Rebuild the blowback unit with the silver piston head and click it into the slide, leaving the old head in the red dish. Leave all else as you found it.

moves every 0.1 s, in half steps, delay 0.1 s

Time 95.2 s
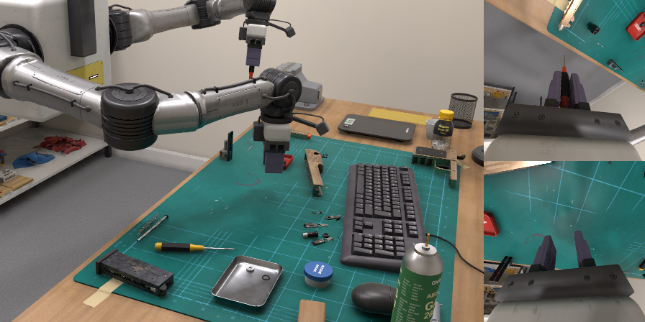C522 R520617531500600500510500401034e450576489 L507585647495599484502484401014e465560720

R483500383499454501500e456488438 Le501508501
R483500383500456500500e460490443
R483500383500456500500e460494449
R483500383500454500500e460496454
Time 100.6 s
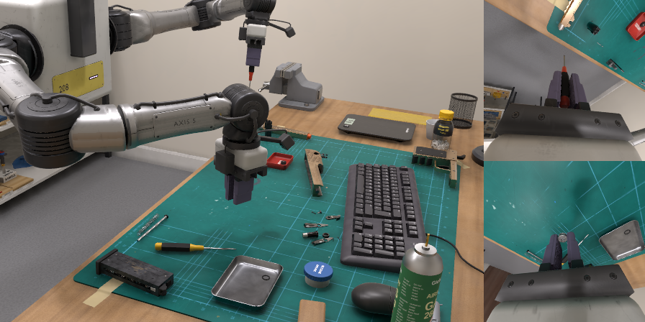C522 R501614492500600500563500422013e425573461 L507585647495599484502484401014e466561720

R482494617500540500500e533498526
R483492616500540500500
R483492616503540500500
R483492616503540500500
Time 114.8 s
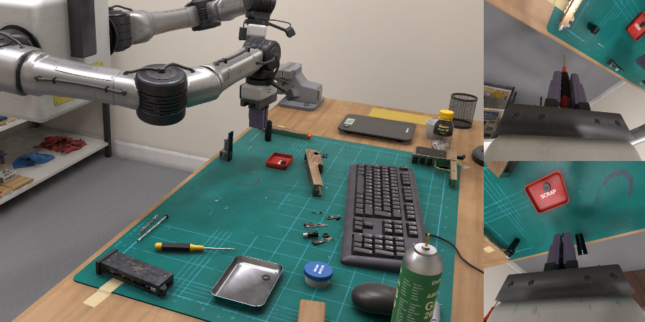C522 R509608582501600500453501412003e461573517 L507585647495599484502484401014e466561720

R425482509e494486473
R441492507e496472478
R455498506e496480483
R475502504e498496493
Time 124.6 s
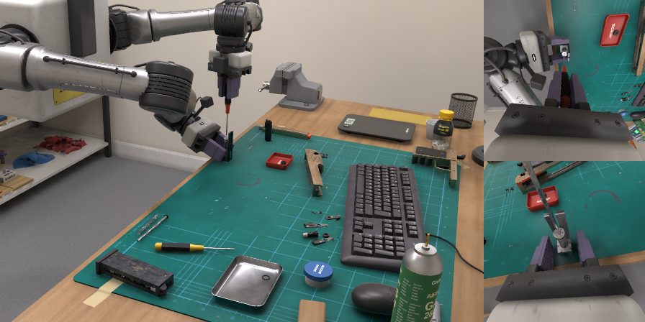C522 R494629583583542462459500409040e462573528 L493591584500600500583500444014e499553665

hold
hold
hold
hold
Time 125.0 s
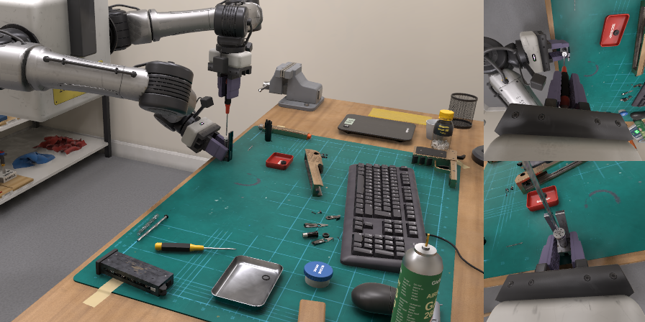C522 R494629583583542462459500409021e462573527 L492591584500600500583500444014e499553665

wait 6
L500504500
L500508500
L500510500
L500508500
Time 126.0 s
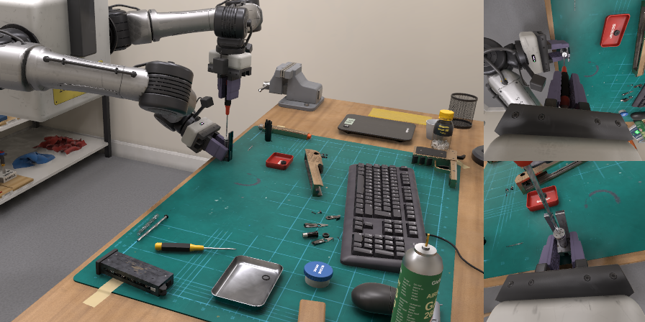C522 R494629583583542462459500409021e462573527 L493592584500600500583500444014e499553665

L500506500
hold
hold
L500506500500546500500e500500500
L500506500500592500500
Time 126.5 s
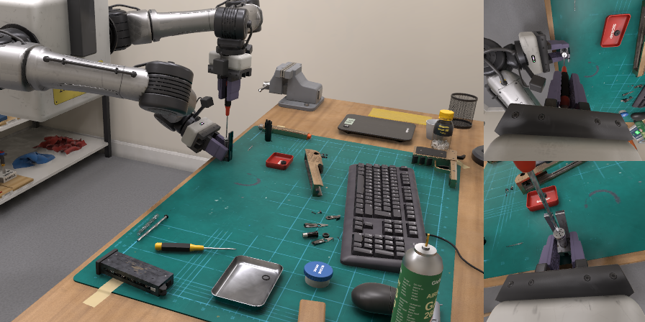C522 R494629583583542462459500409021e462573527 L493592584500600500583500444014e499553665

L500506500500616500500
L500504500500618500500
L500504497500620500500
L500504497501622501500e502512494
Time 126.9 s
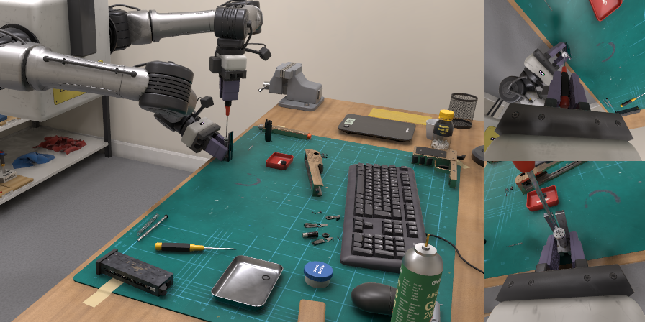C522 R494629583583542462459500409021e462573528 L493592584500600500526500404014e499555665

L499504499501620501500
L499504499499620501500
L497504500500620500500e500508500
L497504500501620501500
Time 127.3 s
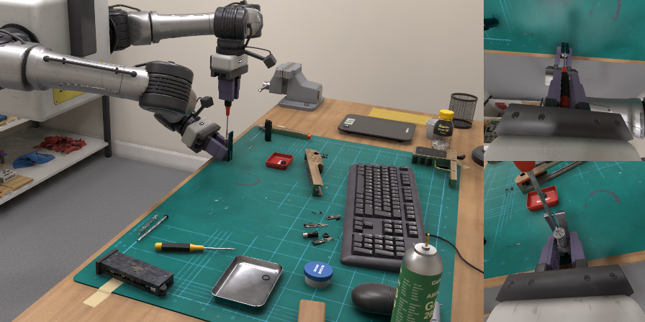C522 R494629583583542462459500409021e462573528 L493592583500600500446500416014e499557664

L496504499501620501500
L497504500501620501500
L497504500501622501500
L497504500501622501500e501508499
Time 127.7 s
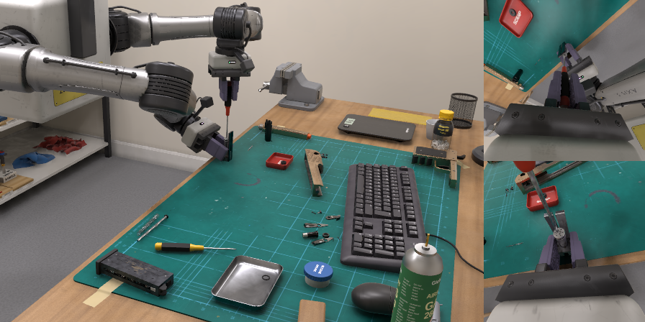C522 R494629583583542462459500409021e462573527 L492592583501600500401501484014e499559664

L497504500501620501500
L497504500501620501500
L499504501501620501500
L497504503501620501500
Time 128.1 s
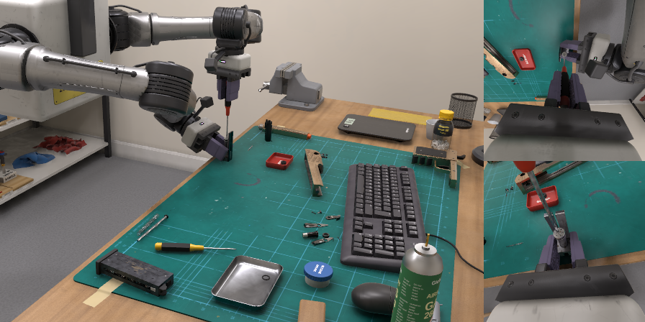C522 R494629583583542462459500409021e462573528 L492592583500600500422500563014e500561663

L497504503501620501500e500506503
L497504503501620501500
L499504501501620501500
L499504501501620501500e499486504
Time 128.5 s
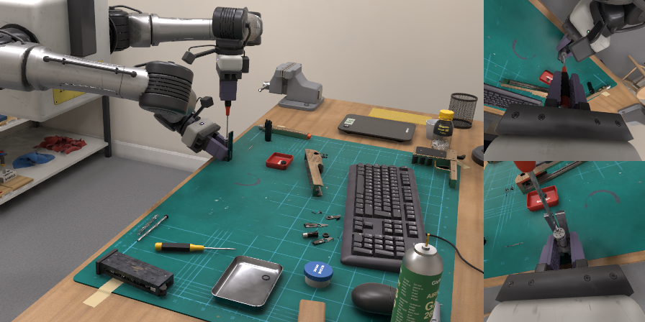C522 R494629583583542462459500409021e462573528 L492592584501600500495500600014e500562663

L499504501501620501500e499482504
L500504503500620503500
L500504503501618501500e500506500
L500504503501612501500
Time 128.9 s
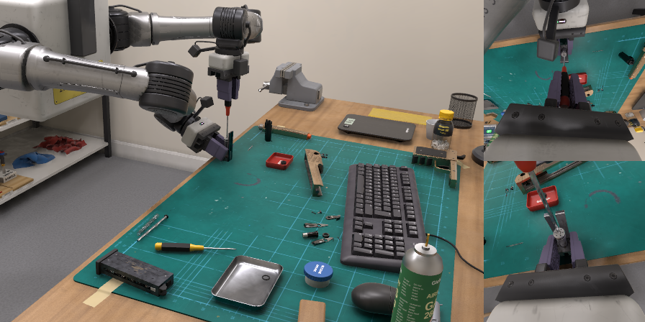C522 R494629583583542462459500409021e462573528 L492592584500600500571500570014e500561664

L499498501501574501500
L499492501
hold
hold
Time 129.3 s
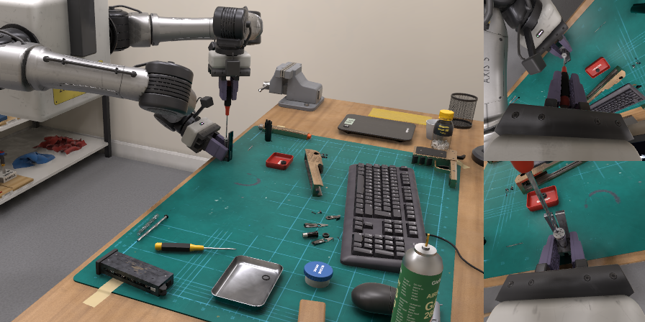C522 R494629583583542462459500409021e462573527 L492592584500600501597500525014e500561664

hold
L499498499500454500500
L499498499500408500500e499486501
L500500497500384500500
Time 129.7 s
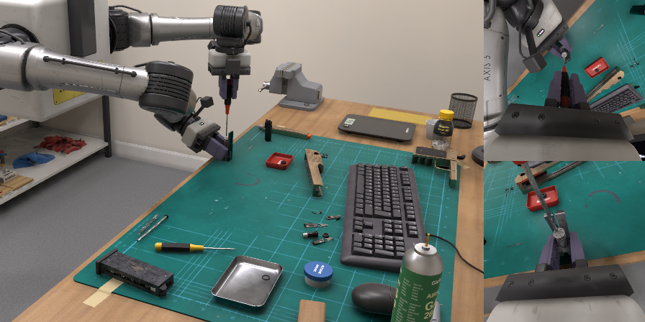C522 R494629583583542462459500409021e462573527 L492591584500600501594500535014e500561664

L500500500500382500500
L499500499501382499500
L499500499501382499500
L500500497500382500500e499484501
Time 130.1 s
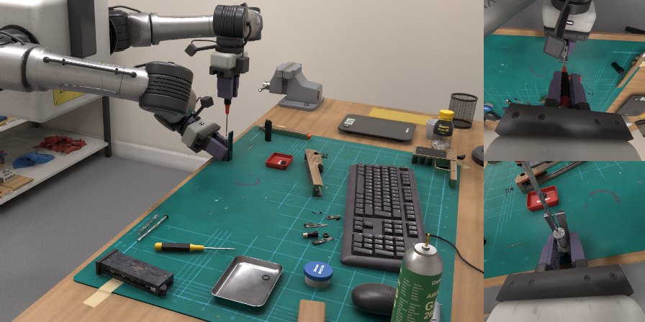C522 R493629583583542462459500409021e462573527 L492591584500600501538500592014e499559664

L501500499499380499500
L501500499501380499500
L501500499500382500500
L501500499500382500500
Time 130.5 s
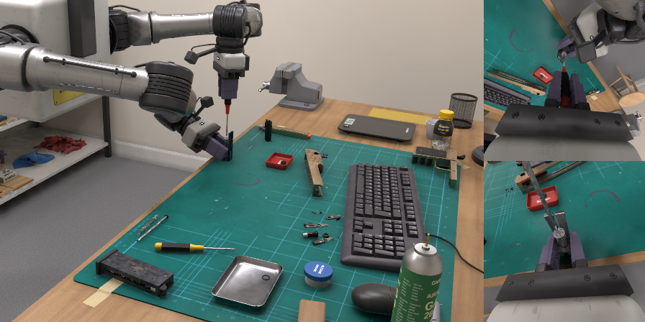C522 R494629583583542462459500409021e462573527 L492591583500600500457500590014e499556664

L501500499500382500500e499486501
L500500500500382500500
L503498500500382500500
L503500500500380500500
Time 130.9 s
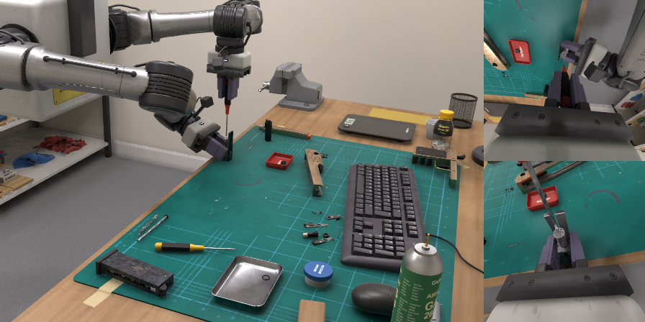C522 R494629583583542462459500409021e462573528 L492591583500600500404500529014e499554664

L503500500500380500500e497484500
L500500500501382499500
L501498501501382499500
L501498501500382500500
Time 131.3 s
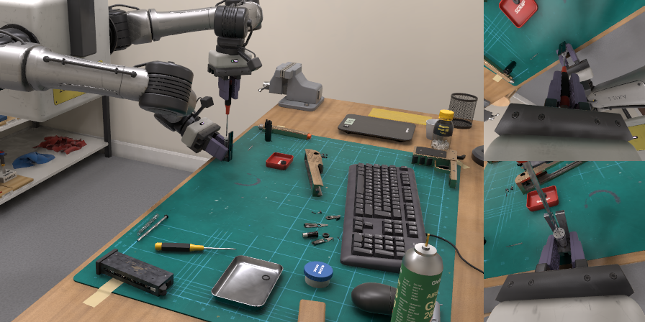C522 R494629583583542462459500409021e462573527 L493591583500600501415500448014e498551664

L501500501500380500500e497486503
L500500503500380500500
L500500503499382499500
L500502503499382499500e495480506
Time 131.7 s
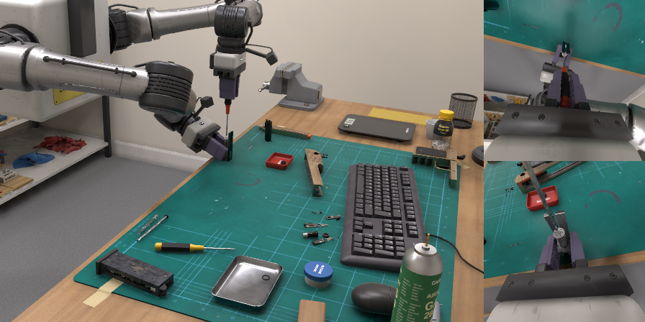C522 R494629583583542462459500409021e462573527 L493591583500600501482501402014e498549664

L499500501500382500500
L499498501500380500500
L500500500500388500500
L500506500500428500500
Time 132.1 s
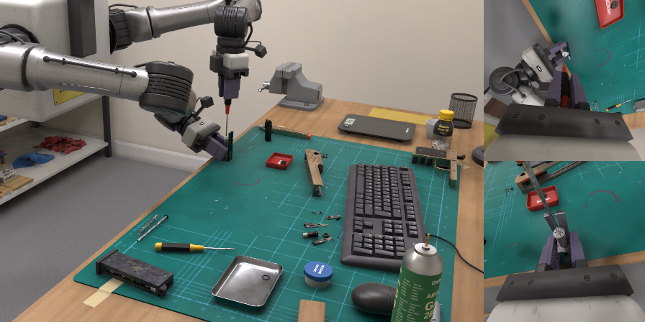C522 R494629583583542462459500409021e462573527 L493591584500600500561500421014e497545665

L500512500500472500500
hold
hold
L500506500500546500500
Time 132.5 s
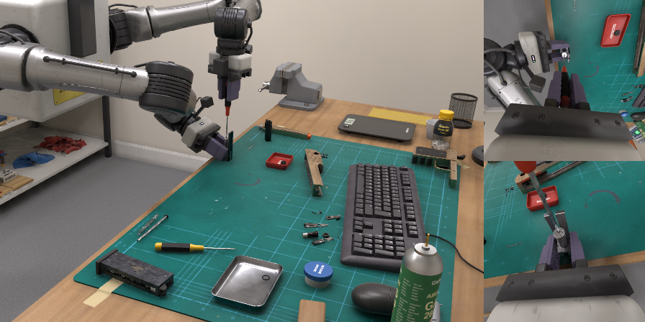C522 R494629583583542462459500409021e462573527 L493592584500600500583500444014e497545665

L500506500500592500500e503512497
L500504500500618500500
L500506500500620500500
L501506499500622500500
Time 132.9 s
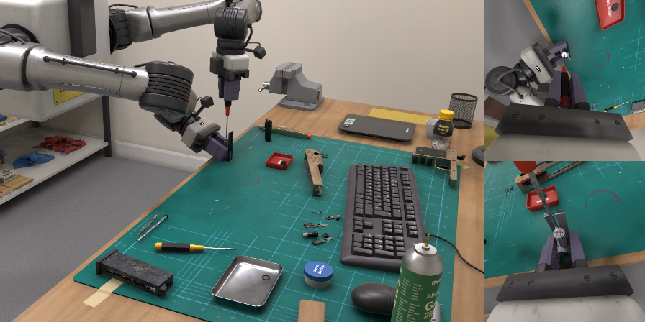C522 R494629583583542462459500409021e462573527 L493592584500600500546500411014e498547665

L500504497501622501500e503510497
L499504499501620501500
L499504499500620500500
L497504500499622501500
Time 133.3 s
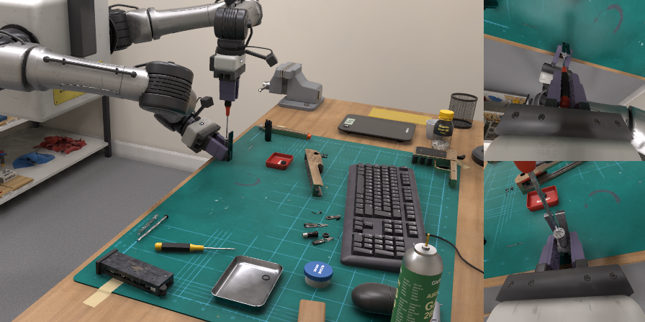C522 R494629583583542462459500409021e462573527 L493592583500600501464501407014e498549665

L499504499501622501500
L497504500501620501500e503514497
L497504500501620501500
L497504500499622501500e501512501
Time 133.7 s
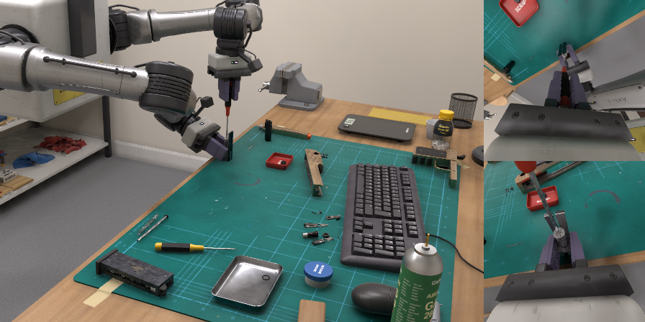C522 R494629583583542462459500409021e462573527 L493592583500600500407500464014e499553664

L497504500501622501500
L497504500501622501500
L497504503501620501500e501514499
L497504503501620501500
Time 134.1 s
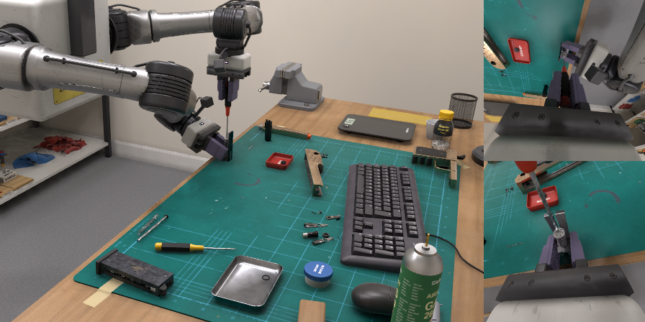C522 R494629583583542462459500409021e462573528 L492592583500600500411500545014e499555664

L497504503501622501500
L499504501501622501500e501512499
L499504501501620501500
L500504503501620501500
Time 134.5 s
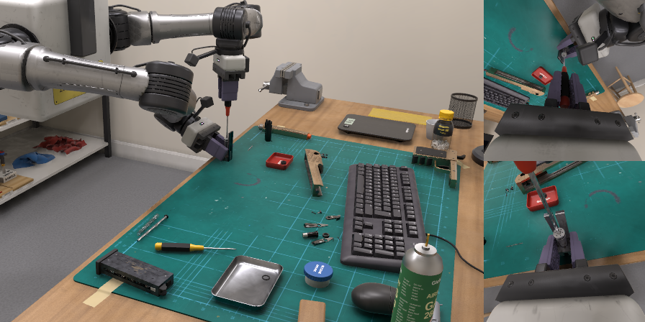C522 R494629583583542462459500409021e462573528 L492593583500600500474500597014e499557664

L500504503501622501500e500508503
L500504503501622501500
L500504503501622501500
L499504501500620500500
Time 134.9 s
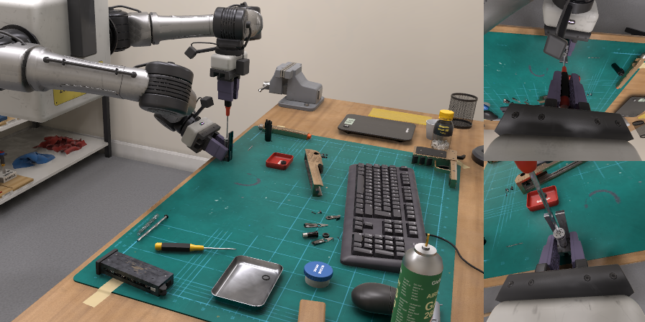C522 R494629583583542462459500409021e462573527 L492593584500600500554500584014e499559664

L499504501500614500500e500506500
L499498501501574501500
L500492500501532501500
L500492500
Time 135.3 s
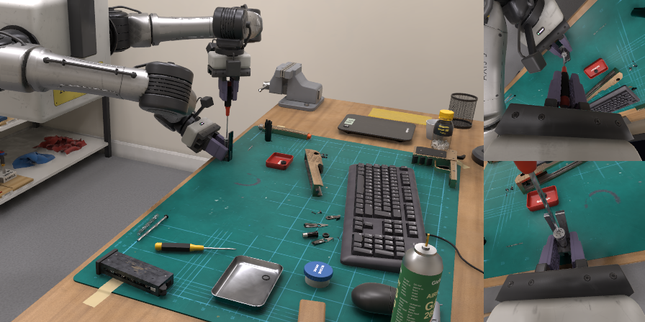C522 R494629583583542462459500409021e462573527 L492593584500600500596500527014e499560664

hold
hold
hold
L500500500500454500500
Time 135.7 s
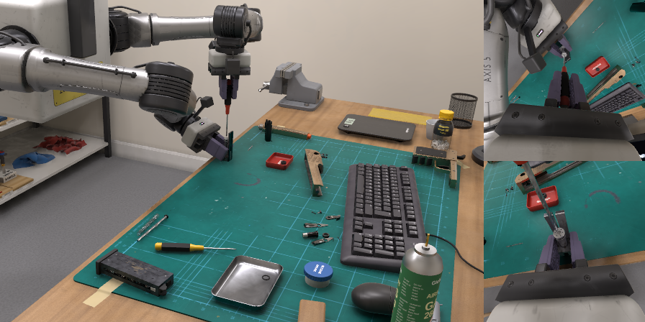C522 R494629583583542462459500409021e462573527 L492592584500600500597500524014e499560664

L499500499500406500500
L499498499500382500500
L499498499500382500500e499484501
L499500499500382500500
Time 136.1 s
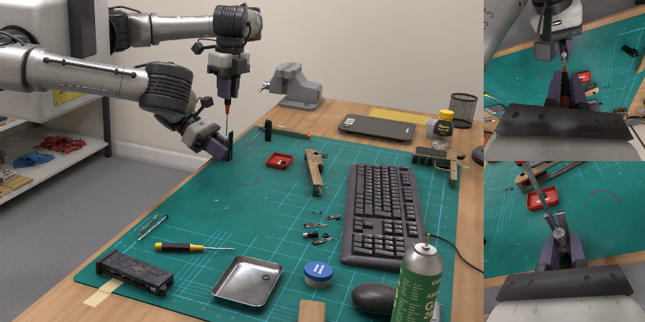C522 R494629583583542462459500409021e462573527 L492591584500600500564500576014e499559664

L501500499501382499500
L501500499501382499500
L500500497500382500500
L500500497500382500500e499484501
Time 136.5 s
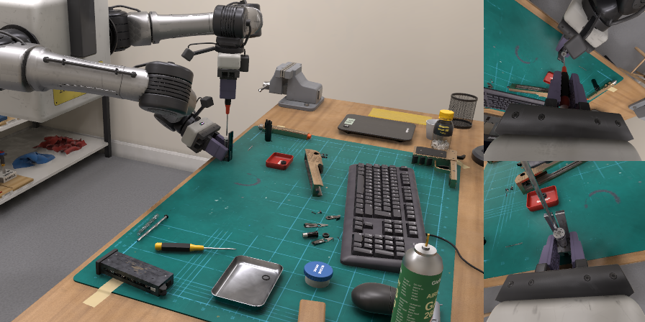C522 R494629583583542462459500409021e462573527 L492591583500600501487499599014e499557664

L501500499500382500500
L501500499501382499500
L500500500500380500500
L501500499500380500500
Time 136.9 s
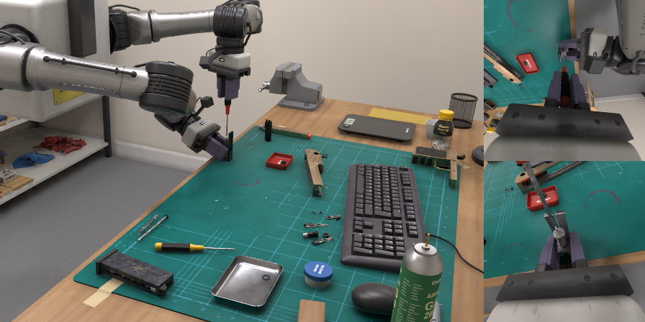C522 R494629583583542462459500409021e462573527 L492592583500600501418499557014e499554664

L503500500500382500500e497484503
L503500500501382499500
L501498501501382499500
L500500500499382499500
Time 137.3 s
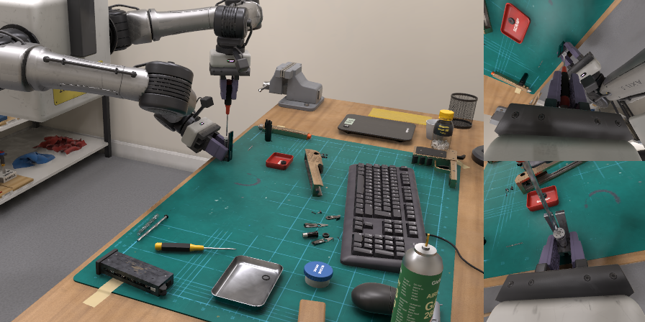C522 R494629583583542462459500409021e462573527 L492591583500600501403500477014e499551664

L501500501499380499500e496482504
L501500501500380500500
L501498501500382500500
L501500501500382500500
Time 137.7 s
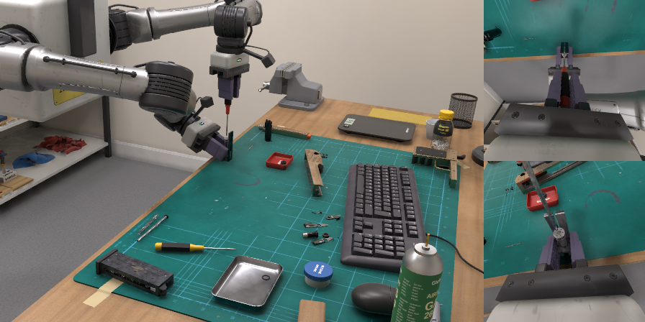C522 R494629583583542462459500409021e462573527 L493592583500600501453500412014e498548665

L500500503500382500500e496482502
L500500503500382500500
L499500501499382499500
L499500501500380500500
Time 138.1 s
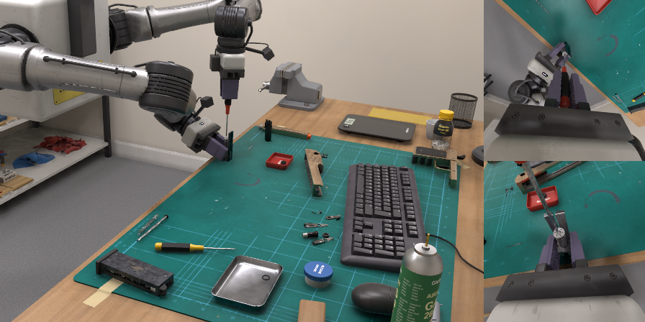C522 R494629583583542462459500409021e462573527 L493592584500600500533500406014e497545665

L499500501500388500500e496484499
L500506500500428500500
L500512500
L500510500500494500500
